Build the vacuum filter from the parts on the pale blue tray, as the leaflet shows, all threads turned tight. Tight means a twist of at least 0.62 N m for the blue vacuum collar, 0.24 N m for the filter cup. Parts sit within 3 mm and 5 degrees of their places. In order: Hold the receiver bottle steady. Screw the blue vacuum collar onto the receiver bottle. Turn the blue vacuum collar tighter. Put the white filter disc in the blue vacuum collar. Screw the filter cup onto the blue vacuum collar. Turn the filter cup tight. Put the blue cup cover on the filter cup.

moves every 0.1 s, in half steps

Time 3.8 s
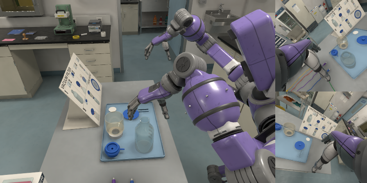C534 R530593473500600500401500515096t515488623i521606624m504606625r487607622e603587509 L514600369500600500599500485096t515512623i521394624m504394625r487393622e567588306

hold
R500494500 L500494500e495504504
R502482499e491496497 L502482499e486508509
R502466499e486488496 L502466499e481502514
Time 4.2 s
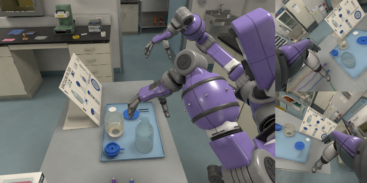C534 R530590473500600500401500515096t515488623i521606624m504606625r487607622e602587509 L514597369500600500599500485096t515512623i521394624m504394625r487393622e566589307

R500454500501500502500e487474494 L500454500501500502500e483490518
R502442499e489464491 L500444500e484480522
R502442499e491460490 L503444501e486474523
R500448500e495458491 L500448500e492470520
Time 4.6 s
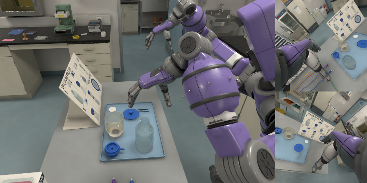C534 R531578473499600500401499515096t515488623i521606624m504606625r487607622e600580507 L515585369499600501599501485096t515512623i521394624m504394625r487393622e563585311

R500458500e498462494 L500456500e494472514
R500456500e498460494 L500456500e496472514
R500456500e501458496 L500456500e496470514
R498460501e503460495 L498462501e496474514
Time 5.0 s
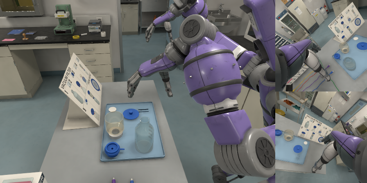C534 R531569473499600500401499515096t515488623i521606624m504606625r487607622e599571506 L515576369499600501599501485096t515512623i521394624m504394625r487393622e562579314

R498470501e501468496 L498470501e495482516
R498486501499500498500e502478499 L498484501499500498500e494494514
R498498501e500492500 L498498501e495504512
R498504501
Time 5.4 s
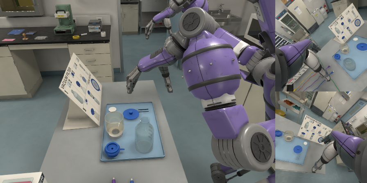C534 R530566473500600500401500515096t515488623i521606624m504606625r487607622e600566505 L514573369500600501599500485096t515512623i521394624m504394625r487393622e561577317

L500502500
hold
hold
R500498500 L500498500 B500499501
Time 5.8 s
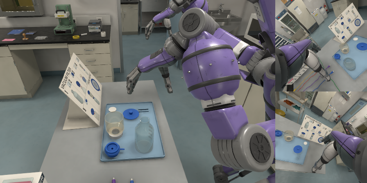C534 R530567473500600500401500515096t515488623i521606624m504606625r487607622e600567505 L514574369500600500599500485096t515512623i521394624m504394625r487393622e561578317

B502496506
B504492513
B505488521
B507483528
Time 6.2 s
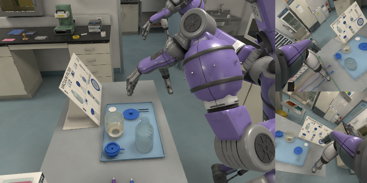C534 R526567472500600500401500510096t515488623i521606624m504606625r487607622e595567506 L514574367500600500599500490096t515512623i521394624m504394625r487393622e563578317

B509479534
B511475540
B513472546
B515469550
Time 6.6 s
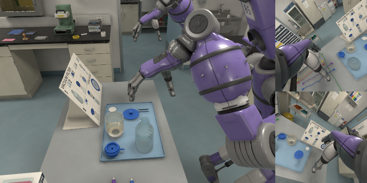C534 R514567467500600500400500498096t515488623i521606624m504606625r487607622e579567509 L515573362500600500600500502096t515512623i521394624m504394625r487393622e569578317

B516467555
B517465559
B517463560
B518462561
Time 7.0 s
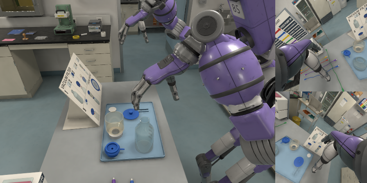C534 R498567457500600500402500481096t515488623i521606624m504606625r487607622e556567511 L518573354500600500598500519096t515512623i521394624m504394625r487393622e578578320

B518462563
B518463563
B518463561
B517465558
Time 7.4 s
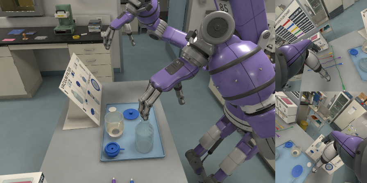C534 R483567445500600500407500463096t515488623i521606624m504606625r487607622e531567507 L522573347500600500593500537096t515512623i521394624m504394625r487393622e587578324

B516467555
B514469551
B513471547
B511475541
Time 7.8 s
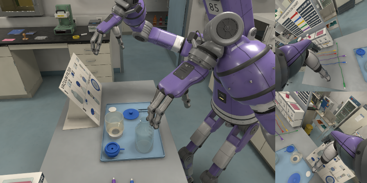C534 R473567433500600500413500450096t515488623i521606624m504606625r487607622e510567501 L526573341500600500587500550096t515512623i521394624m504394625r487393622e594578328

B510479535
B508483528
B506487522
B503491514
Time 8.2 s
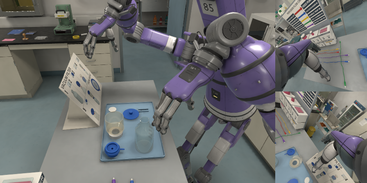C534 R469567425500600500418500443096t515488623i521606624m504606625r487607622e499567496 L528574338500600500582500557096t515512623i521394624m504394625r487393622e598578331

B501496507
hold
hold
hold
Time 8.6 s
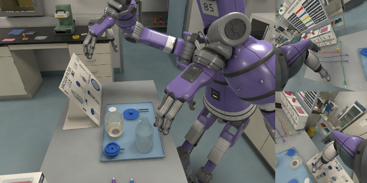C534 R469566425500600500418500443096t515488623i521606624m504606625r487607622e498567496 L529573338500600500582500557096t515512623i521394624m504394625r487393622e599577332

hold
hold
hold
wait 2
Ri501500500r500495501
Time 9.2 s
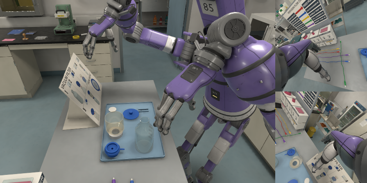C534 R469567425500600500418500443096t515488623i521606624m504606625r487607622e498567496 L529573338500600500582500557096t515512623i521394624m504394625r487393622e599577332

Rm501500500r500472499
Ri502500500m502500500r501440477
Rr502441452
Rr505466451
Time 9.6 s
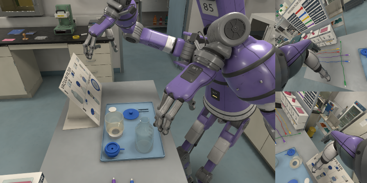C534 R469567425500600500418500443096t515488623i523605624m506606625r490542589e498567496 L529573338500600500582500557096t515512623i521394624m504394625r487393622e599577332

Rr502492467
Rr500499487
Rr500500494
R501508496t500504501i501493501m500496500 L501506502503500501500
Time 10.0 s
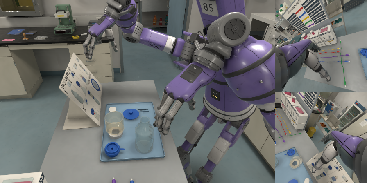C534 R469567425500600500418500443096t515488623i523605624m506606625r490540566e498567496 L529573338500600500582500557096t515512623i521394624m504394625r487393622e599577332

R502524487500496500500t500505501i501492501m500495500r500500499 L499522511505500503500e517508493
R503546476500494500500t500504501i500493501m500495500 L503540522511500507500e533516485
R505568465500490500500t500506501i500497500m500495500 L507554534516500512500e550526480
R507584456500486500500t500505500m500495500 L513568542524500515500e557544480
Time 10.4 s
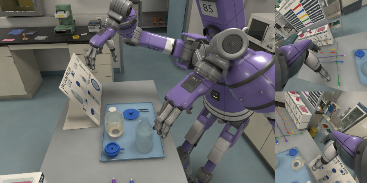C534 R470578419500600500421500438089t515494625i524597626m506600625r490540566e497572495 L529583344493599509582500557096t515512623i521394624m504394625r487393622e605581329

R509600444500480500500t500503501i500499500m500499500 L523580553532500521500e570562482
R510612438500478500500t500508501i500496500m500497500r500500498 L525590559538500526500e575588486
R511616436500474500500t500501500i500499500m501499500r499500500 L517600560543500528500e582598495
R510614438499474498500t500505500i500498500m500496500r500500499 L507606554545500530500
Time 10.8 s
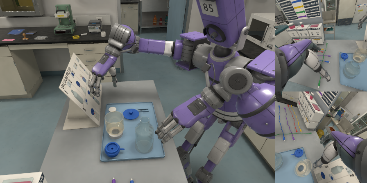C534 R472601406500600501433500426080t515500625i524594625m506597625r490540565e495582493 L533602357475590535582501557096t515512623i521394624m504394625r487393622e620598327

R510608438497474499500t500497499i500502500m500499500r500500501 L497606549548500531500
R508616439498474501500i500502500 L490612547548500531500
R509616443500474500500m500501500 L483614545546500532500
R509612449500478500500 L478614543545500530500
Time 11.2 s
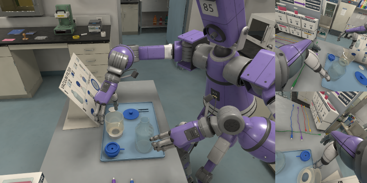C534 R474622395500600500446500416083t515498625i524596625m506596625r490540566e494594488 L530621367459570558582500557096t515512623i521394624m504394625r487393622e638614331

R507606456498482501500 L477612541543500528500
R504590467498486501500 L480602536535498524500
R502574480500488500500 L481592533528498521500
R501562491500492500500 L483580531522500516500
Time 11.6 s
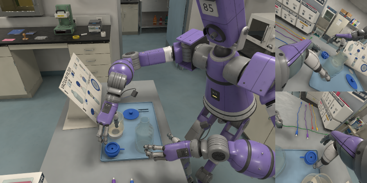C534 R475642388500600500456501410083t515498624i524596625m506596625r490540566e495603483 L525642376449544574582500557096t515512623i521394624m504394625r487393622e643630340

R501542496 L485562524516500512500
R500526500 L485542519511498507500
L487524519
L490506514
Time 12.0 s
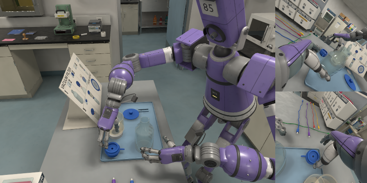C534 R475648387500600500458500409083t515498624i524596625m506596625r490540566e496606483 L521651381446534577582500557096t515512623i521394624m504394625r487393622e641637345

R500500500 L494500506
L498500501500500500500
hold
L500500500
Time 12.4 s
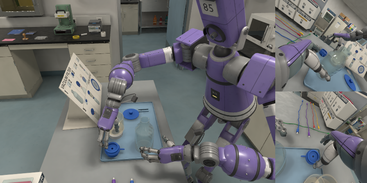C534 R475648387500600500457500410083t515498624i524596625m506596625r490540566e496606483 L521651381446534577582500558096t515512623i521394624m504394625r487393622e641638346

R500506500 L496500506
R500520500 L488500516
R500536500 L481500527
R500546500 L474500538
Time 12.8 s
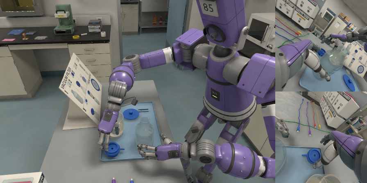C534 R475653387500600500457500409083t515498624i524596625m506596625r490540566e497608483 L518651385446534577582500557096t515512623i521394624m504394625r487393622e638642349

R499550498 L473500540
R500550500 L473500540
R500542500 L477500533
R500536500 L481500527
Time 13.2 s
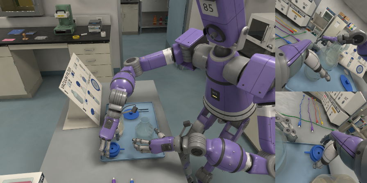C534 R475662387500600500457500409083t515498624i524596625m506596625r490540566e498612483 L513651393446534577582500557096t515512623i521394624m504394625r487393622e632649356

R500526500 L486500521
R500520500 L490500516
R500512500 L493500511
hold
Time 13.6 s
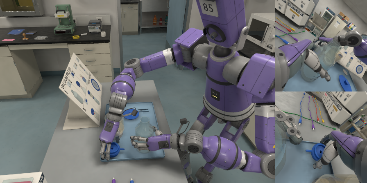C534 R475667387500600500457500409083t515498624i524596625m506596625r490540566e498614483 L511651396446534577582500558096t515512623i521394624m504394625r487393622e629651359

hold
Rt500501500i500499500m500498500 Lt500499500i500501500m500502500r500502500
Rt500507500i500493500m500493500 Lt500493501i500507501m500507500r500507500
Rt500512500i500488500m500488500 Lt500489501i500512501m500512500r500512500
Rt500511500i500489500m500488500 Lt500485501i500514501m500512500r500512500
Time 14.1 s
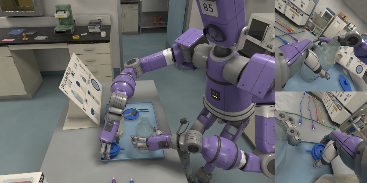C534 R475667387500600500457500410075t515502625i524592626m506592625r490540566e498614483 L511651396446534577582500558094t515508624i521399625m504398625r488398622e629652359

Rt500510500i500490500m500490500 Lt500487500i500512500m500512500r500512500
Rt500507500i500499500m500498499r500500499 Lt500497500i500501500m500503500r500506500
Rt501520499i499494500m500494499r500500497 Lt500485501i500506501m500503500r500502500
Rt502531496i499489500m500488498 Lt500473500i500513501m500506500r500504500
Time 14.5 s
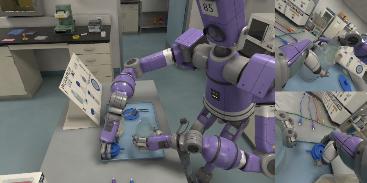C534 R475667387500600500457500410064t515507625i524586626m506587625r490540565e498614483 L510651396446534577582500558080t515502624i521407625m504406625r487407621e629652359

Rm500487498r500500497 Lt501466499i499517501m500508500
Rt502531495i499483499m500483497r500500497 Lr500505500
Rt501530495m500482497 Lt501466498i499519500m500511500
Ri498483498r500500497
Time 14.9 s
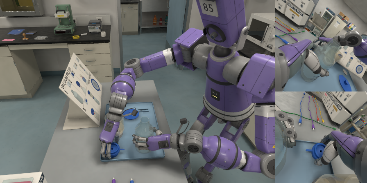C534 R475667387500600500457500410062t515509625i525586626m506586625r490540561e498614483 L511651396446534577582500558077t515500624i521408625m504406625r487406621e629652359

Rr500501497 Li500519500r501506501
Lm500510499
R500482500
R500460500i498485499m500484497r500501498
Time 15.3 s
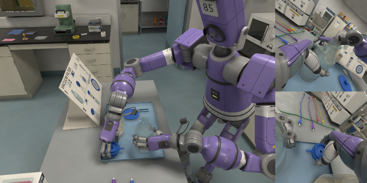C534 R475664387500600500457500410062t515508625i524585625m506586625r490541558e498613483 L511651396446534577582500558077t516500624i521408625m504407625r488407622e629652359

R506434500498494501500 Lr500504500
R513416502500488500500
R525398505500480500500t502532495r500501499
R538386507500476500500
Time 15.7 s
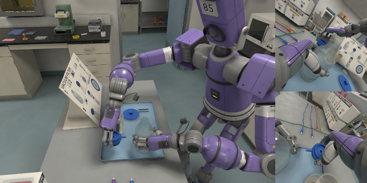C534 R479645388500600499467499406062t515508625i524585625m506586625r490543556e496606485 L511651396446534577582500558077t516500624i521408625m504407625r487406622e629652359

R549382509500472500500
R559384513502468499500
R572394515502468499500
R583402517502468499500
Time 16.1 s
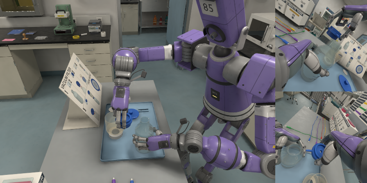C534 R490625390499600500486499401062t515508625i524585625m506586625r490543556e494596486 L511651396446534577582500558077t516500624i521408625m504407625r487406622e629652359

R588428518501474497500
R583458517501480497500
R568490514499486498500
R549510509499490498500e501500510
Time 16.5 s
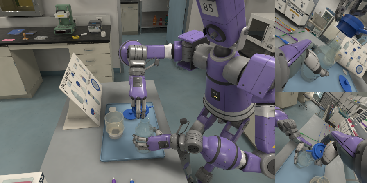C534 R508615394499600499502499400062t515508625i524585625m506586625r490543556e494592487 L511651396446534577582500558077t516500624i521408625m504407625r487406622e629652359

R531520505501494497500
R518522503502496499500
R507524502
R502520499500498500500
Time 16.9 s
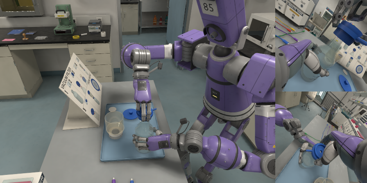C534 R511620395500600500505500400062t515508625i524585625m506586625r490543556e494593488 L511651396446534577582500558077t515500624i521408625m504407625r487406622e629651359

R500512500
R500506500
hold
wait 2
R501502502
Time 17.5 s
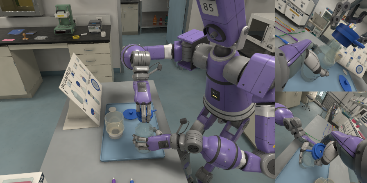C534 R512621395500600500505500400062t515508625i524585625m506586625r490543556e495594489 L511651396446534577582500558077t515500624i521408625m504407625r487406622e629651359

R501504502
R501508502
R501510502
R500512500
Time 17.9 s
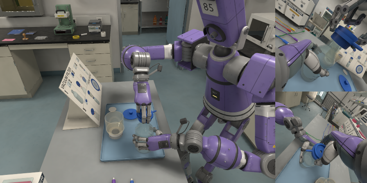C534 R512623396500600500505500400062t515508625i524585625m506586625r490543556e495595489 L511651396446534577582500558077t515500624i521408625m504407625r487406622e629651359

R500512500
R500512500
R500510500
R500510500
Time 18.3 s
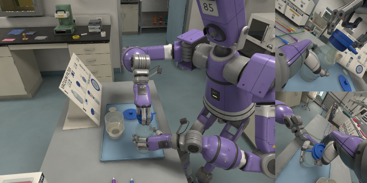C534 R512625396500600500505500400062t515508625i524585625m506586625r490543556e495596490 L511651396446534577582500558077t515500624i521408625m504407625r487406622e629651359

R500510500
R501508502
R501498502 L500500500
Lt500466498i499518500m501510500r500505500
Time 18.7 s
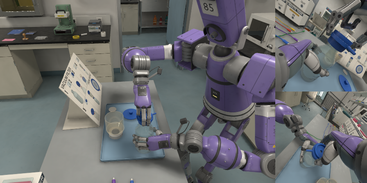C534 R512626395500600500505500400062t515508625i524585625m505586625r490543556e495597490 L511651396446534577582500558077t515500624i521408625m504407625r487406622e629651359

R500500500
hold
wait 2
R500500500500522500500t502530495m501484497
R500502500500546500500t502528496i498486499m501486497
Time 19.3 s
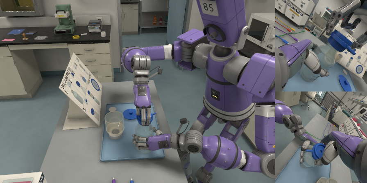C534 R512626395500600500500500400062t514508625i524585626m506586625r490543556e495597490 L511651396446534577582500558077t515500624i521408625m504407625r487407621e629651359

R503502501500570500500t503526496i498487499
R503502501500590500500t503525497m500487498
R502502499500604500500t503524497i498488499
R501502497500610500500t503522497
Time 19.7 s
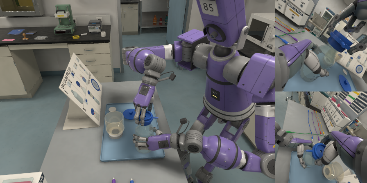C534 R512626395500600500443500418062t515509625i524586625m506587625r490543556e494595483 L511651396446534577582500557077t515500624i521408625m504407625r487406621e629651359

R501502497500614500500e504454402
R504502499502614499500e512416400
R502502499503614501500e523402400
R502502499503614501500e535400405
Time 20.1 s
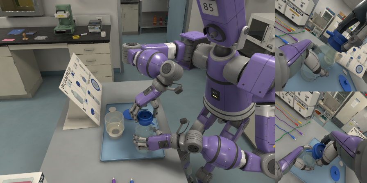C534 R512626395500600499401500487063t515509624i524586625m506587625r490543556e497581463 L511651396446534577582500557077t515500624i521408625m504407625r487407621e629651359

R500502500502612499500t503521498m501487498e544408414
R500502500502614499500e549418423 Le500498500
R500502500504614499500t502521498m501488498e554430432
R499502498502612499500i498489500e556436440
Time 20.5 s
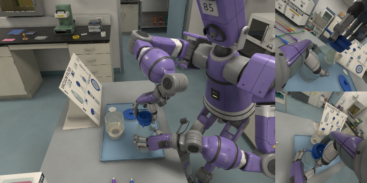C534 R512626395500600500424500565063t516508624i524586625m507586625r490543556e507564447 L511651396446534577582500557077t515500624i521408625m504407625r487407621e629651359

R499502498500612500500e548456453
R497502499498614501500
R498502501500614500500t501523497i498488499
R498502501499612498500e492526494
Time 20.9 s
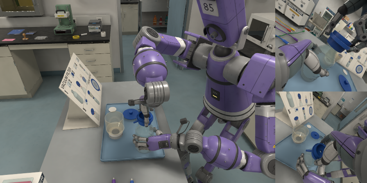C534 R512626395499600500486500599063t515508624i524586626m507586625r490543556e513561439 L511651396446534577582500557077t515500624i521408625m504407625r487406621e629651359

R500502500499610498500
R500502500500612500500
R499502503500612500500
R499502503500612500500
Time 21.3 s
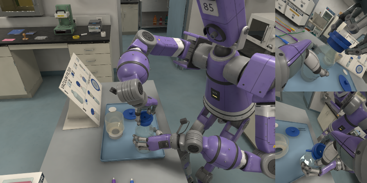C534 R511626395499600500571500571063t515508624i524585625m507586625r490543556e508565444 L511651396446534577582500557077t515500624i521408625m504407625r487406621e629651359

R499502503499594498500
R499502503497574499500
R498502501498544501500t503522498i499489500
R500500500500516500500
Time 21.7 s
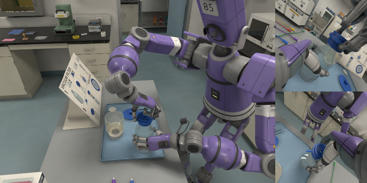C534 R511626395500600500597500523063t514508624i524585625m507586625r490543556e503564455 L511651396446534577582500557077t515500624i521408625m504407625r487406621e629651359

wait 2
Rt502517499i498492500m500491499
Rt500506500i499497500m500497500
Rt500499500i500501500m500501500 Lt501466498m500510499r501506501
Rt500499500i500501500m500501500
R498502501t500498500i500502500m500502500
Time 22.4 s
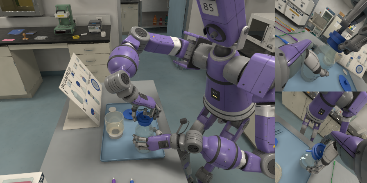C534 R511626395500600500597500523066t515506624i524587626m507587625r490543556e503564455 L511651396446534577582500557077t515500624i521408625m504407625r487406622e629651359

Rt500498500i500502500m500502500
Rt500494500i500506500m500506500r500499502 Lr501505500
Ri500506500m500506500r500499505
Ri500504500m500504500r500499505
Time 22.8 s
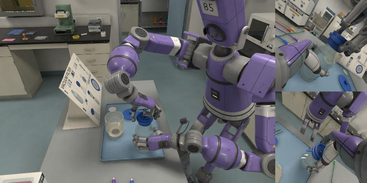C534 R511627395500600500597500523078t515500624i524593626m507594625r490542559e503564455 L511651396446534577582500557077t515500624i521408625m504407625r488406622e629651359

Rt500499500m500501500r500499506
R502498499500496500500m500499500r500499505
R503488501500478500500r500499504
R503476501500456500500
